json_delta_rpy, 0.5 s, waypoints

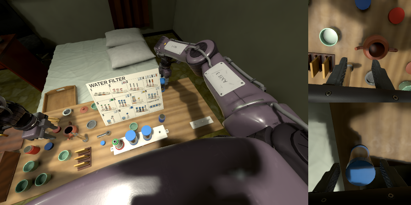R 655 -276 895, -1 0 -100, -100 -1 1, 72. L 447 422 931, 0 0 -100, 100 0 0, 44. Base. Camera 124 -20 1484, 51 -17 -84, -31 -95 0

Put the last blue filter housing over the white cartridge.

{"right": {"position": {"x": 0.0, "y": 12.2, "z": -11.1}, "rotation": {"roll": -0.1, "pitch": -0.1, "yaw": 0.0}}, "left": {"position": {"x": -0.4, "y": 0.0, "z": 0.1}}, "base": {"forward": -0.1, "left": 0.0, "turn_left": 0.0}}
